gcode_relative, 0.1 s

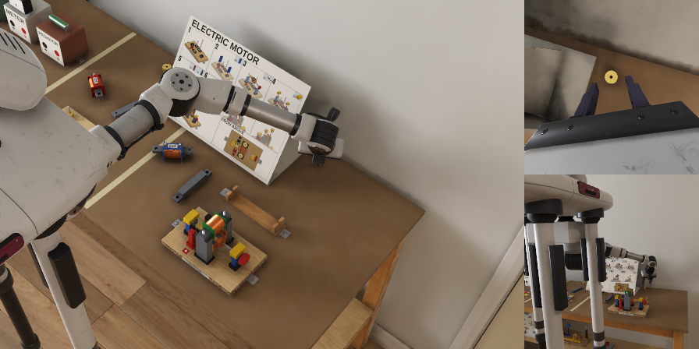R 901 -217 866, 44 24 -86, 48 -87 0, 48. Base. Camera -205 -811 2277, 52 36 -77, 62 -78 5

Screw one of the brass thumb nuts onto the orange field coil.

G91 G1 X3.7 Y2.1 Z-7.6
